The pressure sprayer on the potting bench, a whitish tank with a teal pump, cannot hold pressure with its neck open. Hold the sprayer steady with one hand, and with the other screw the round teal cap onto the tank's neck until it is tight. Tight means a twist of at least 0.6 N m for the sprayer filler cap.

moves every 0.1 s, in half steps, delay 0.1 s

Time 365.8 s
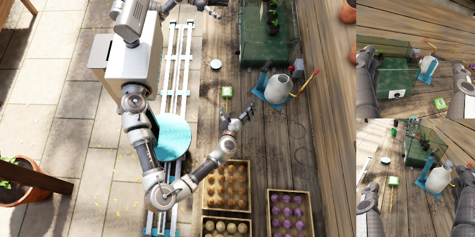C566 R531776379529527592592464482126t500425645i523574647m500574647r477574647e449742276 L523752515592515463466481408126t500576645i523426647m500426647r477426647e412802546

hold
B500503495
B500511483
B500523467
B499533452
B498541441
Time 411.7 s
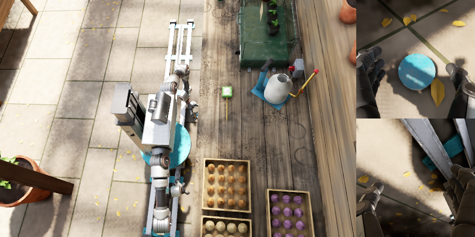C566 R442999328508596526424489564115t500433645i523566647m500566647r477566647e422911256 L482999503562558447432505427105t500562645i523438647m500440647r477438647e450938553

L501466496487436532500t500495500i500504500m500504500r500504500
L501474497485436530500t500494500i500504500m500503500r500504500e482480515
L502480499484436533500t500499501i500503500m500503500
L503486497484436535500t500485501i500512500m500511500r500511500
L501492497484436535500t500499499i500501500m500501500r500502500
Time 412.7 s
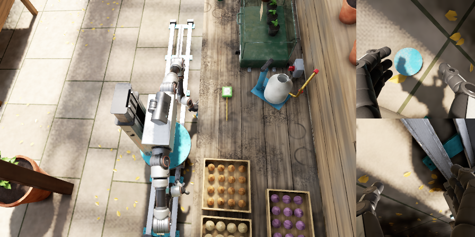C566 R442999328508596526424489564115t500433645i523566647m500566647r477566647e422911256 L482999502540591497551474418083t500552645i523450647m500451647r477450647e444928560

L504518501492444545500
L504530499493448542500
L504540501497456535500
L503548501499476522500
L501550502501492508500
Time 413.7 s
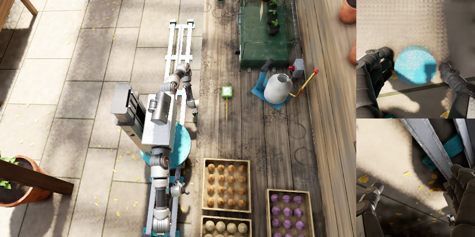C566 R442999328508596526424489564115t500433645i523566647m500566647r477566647e422911256 L483999502500600500591500459085t500553645i523449647m500450647r477449647e454938552

hold
L496500495t500492500i500505500m500505500r500504500
L495498491t500487500i500510500m500510500r500510500
L497498492t500488500i500511500m500511500r500511500
Li500511500m500511500r500511500
Lt500503500i500500499m500501499r500499499
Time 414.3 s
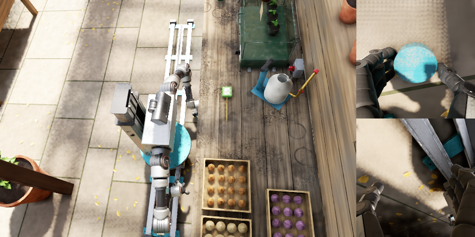C566 R442999328508596526424489564115t500433645i523566647m500566647r477566647e422911256 L482999501500600500591500459070t500544645i523457647m500456647r477457647e454938552

L500498500t500494499i500502499m500505499r500501499
L498484501t500485498i500505499m500509499r500505499
L496466501500498500500t500481497i500508499m500511499r500508499
L492454503502482499500t500478496i500512499m500518498r500513499
L488450502504464499500t500479496i500513499m500522498r500511499
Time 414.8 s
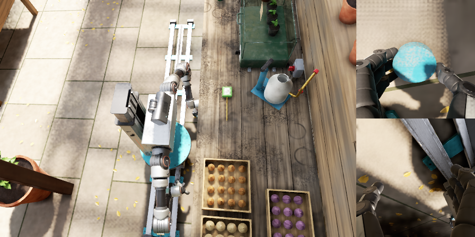C566 R442999328508596526424489564115t500433645i523566647m500566647r477566647e422911256 L481999501500600500591500460067t500541644i523463646m500456646r477463646e454936554

L480450503504450499500t500478496
L476452504506444498500
L468456505506442498500i500510499
L462458506505440496500
L454462509505440496500
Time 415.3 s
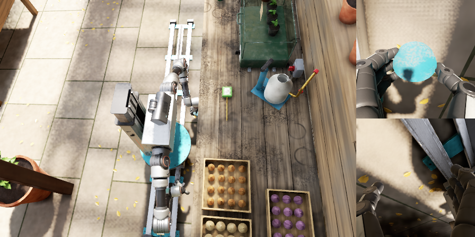C566 R442999328508596526424489564115t500433645i523566647m500566647r477566647e422911256 L474999502501600505599499510065t500541644i523466646m500458647r477466646e446928560

L450466508505442496500
L450472508505446496500
L452478508505452496500
L456482508503462497500
L462486506503468497500
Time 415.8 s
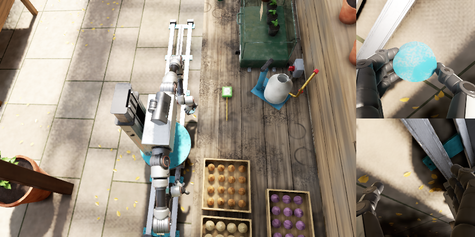C566 R442999328508596526424489564115t500433645i523566647m500566647r477566647e422911256 L462999504501599510584494554065t500541644i523466646m500458647r477466646e441923563

L470490506503476497500
L480494505501484497500
L490498501500492500500
hold
hold
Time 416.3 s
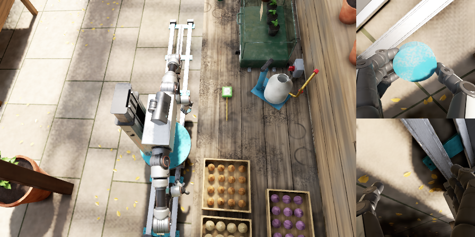C566 R442999328508596526424489564115t500433645i523566647m500566647r477566647e422911256 L455999505501599512571491570065t500541644i523466646m500458647r477466646e438921564

hold
R500498500 L500498500
R500494500 L500494500
R500488500e502488499 L500488500e506486500
R500480500e503480501 L500480500e506478500
R500474500e503474501 L500474500e502472499
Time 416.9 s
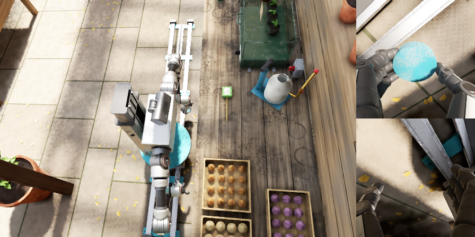C566 R442999328508596526424489564115t500433645i523566647m500566647r477566647e422909256 L455999505501599512571491569065t500541644i523466646m500458647r477466646e439920564

R500470500e500470500 L498470501e500468500
R500464500e498464501 L500464500e500464500
R500458500e497458499 L500458500e500458500
R500452500e497454499 L500452500e501454502
R500452500e497454499 L500452500e501454502
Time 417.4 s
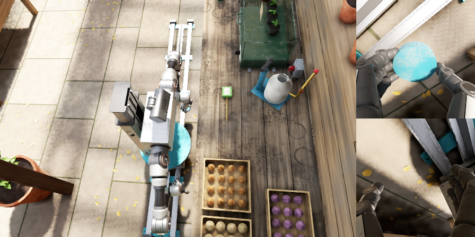C566 R442999328508596526424489564115t500433645i523566647m500566647r477566647e422900256 L455999505501599512571491569065t500541644i523466646m500458647r477466646e439910564

R500456500e500456500 L500456500e500458500
R500458500e500458500 L501458502e500458500
R500460500e500460500 L500460500e500460500
R500460500e500460500 L500460500e500460500
R500460500e500460500 L500460500e500460500
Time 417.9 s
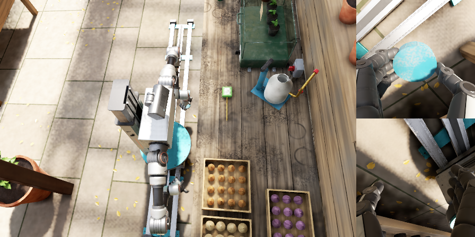C566 R442999328508596526424489564115t500433645i523566647m500566647r477566647e421885256 L455999505501599512571491569065t500541644i523466646m500458647r477466646e439896564

R500462500e500460500 L500462500e500462500
R500460500e500460500 L500460500e500460500
R500460500e500460500 L500460500e500460500
R500462500e500462500 L500462500e500462500
R500464500e500464500 L500464500e500464500
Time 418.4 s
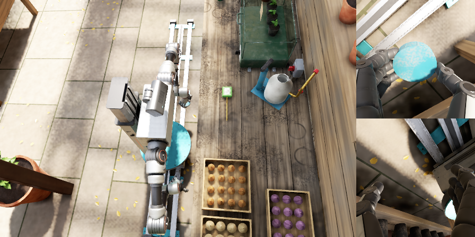C566 R442993328508596526424489564115t500433645i523566647m500566647r477566647e421877256 L455995506501599512571491569065t500541644i523466646m500458647r477466646e439887564

R500464500e500462500 L500462500e500462500
R500462500e500460500 L500462500e500460500
R500458500e500458500 L500458500e500458500
R500458500e500458500 L500458500e500460500
R500460500e500460500 L500460500e500460500
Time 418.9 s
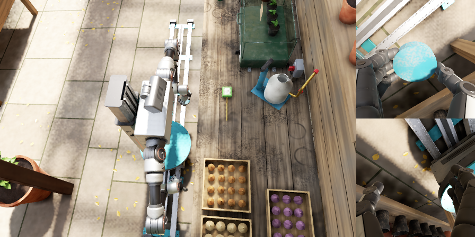C566 R442982328508596526424489564115t500433645i523566647m500566647r477566647e421866256 L455985505501599512571491569065t500541644i523466646m500458647r477466646e439876564

R500462500e500460500 L500462500e500462500
R500462500e500460500 L500462500e500462500
R500462500e500460500 L500462500e500462500
R500462500e502460499 L500462500e500460500
R500458500e500458500 L500458500e500458500
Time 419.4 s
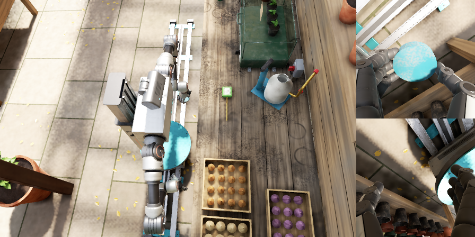C566 R442971328508596526424489564115t500433645i523566647m500566647r477566647e421855256 L455974505501599512571491569065t500541644i523466646m500458647r477466646e439865564

R500458500e500458500 L500458500e500458500
R500458500e500458500 L500458500e500458500
R500458500e500458500 L500458500e500458500
R500456500e500456500 L500456500e500456500
R500458500e500456500 L500456500e500456500
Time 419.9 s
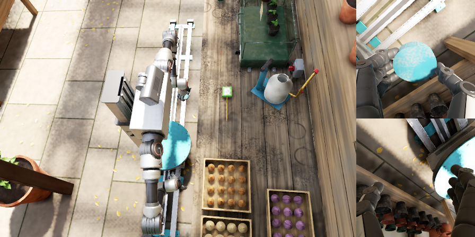C566 R442960328508596526424489564115t500433645i523566647m500566647r477566647e422843256 L455962505501599512571491569065t500541644i523466646m500458647r477466646e439854564

R500456500e500456500 L500456500e500456500
R500456500e500456500 L500458500e500458500
R500456500e500456500 L500458500e500458500
R500458500e500458500 L500456500e500458500
R500462500e500462500 L500460500e500460500
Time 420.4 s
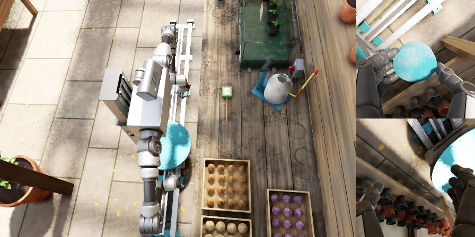C566 R442946328508596526424489564115t500433645i523566647m500566647r477566647e422829256 L455949505501599512571491569065t500541644i523466646m500458647r477466646e439839564

R500462500e500460500 L500460500e500460500
R500460500e500458500 L500460500e500460500
R500458500e500458500 L500460500e500460500
R500458500e500458500 L500460500e500460500
R500462500e502460499 L500462500i500511498m500519498e500460500
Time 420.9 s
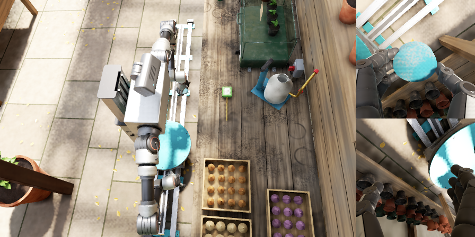C566 R442936328508596526424489564115t500433645i523566647m500566647r477566647e422820256 L455939505501599512571491569065t500541644i523466646m500458647r477466646e439830564

R500468500e503466501 L500466500e499464498
R500474500e503472503 L500474500e499470498
R500480500e503478501 L500480500e499478498
R500488500e502486499 L500486500e500486500
R500494500
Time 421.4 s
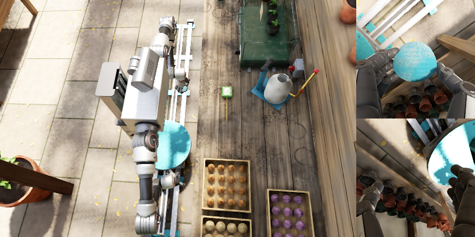C566 R442928328508596526424489564115t500433645i523566647m500566647r477566647e422811256 L455931506501599512571491569065t500541644i523466646m500458647r477466646e439822564

hold
hold
R500498500
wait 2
R500496500 L500494500
R500486500e500486500 L500486500e500486500
